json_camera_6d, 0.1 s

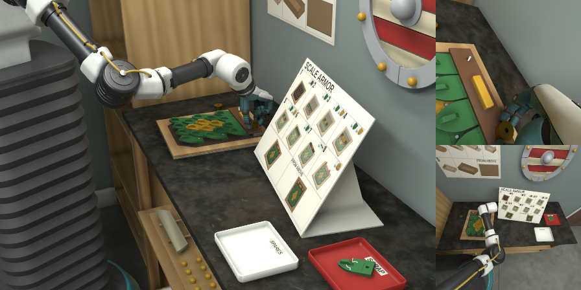R 106 -65 1704, 5 90 44, 63 -37 69, 25, tips 15 27 124, 24 66 126, 6 67 125, -10 40 66, -22 39 59. Base. Camera 748, -4 -90 -44
{"arm": {"position": [0.106, -0.065, 1.704], "rotation": [-0.777, -0.240, 0.581, 0.627, -0.367, 0.687], "gripper": 0.025, "thumb": [0.015, 0.027, 0.124], "index": [0.024, 0.066, 0.126], "middle": [0.006, 0.067, 0.125], "ring": [-0.010, 0.040, 0.066], "little": [-0.022, 0.039, 0.059]}, "base": [0.000, 0.000, 0.000]}

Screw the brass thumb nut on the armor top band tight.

{"arm": {"position": [0.106, -0.066, 1.703], "rotation": [-0.917, -0.138, 0.374, 0.396, -0.427, 0.813], "gripper": 0.018, "thumb": [0.015, 0.031, 0.124], "index": [0.024, 0.061, 0.126], "middle": [0.006, 0.062, 0.125], "ring": [-0.010, 0.040, 0.066], "little": [-0.021, 0.040, 0.059]}, "base": [0.000, 0.000, 0.000]}
